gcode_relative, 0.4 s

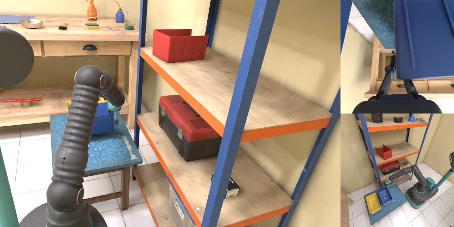R 695 -296 556, 72 -2 -70, 1 100 -1, 3. Camera -686 -4 1324, 79 -39 -47, -39 -91 11

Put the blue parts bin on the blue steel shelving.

G91 G1 X0.2 Y-0.5 Z11.3 A0.0 B0.0 C0.0 S0.0
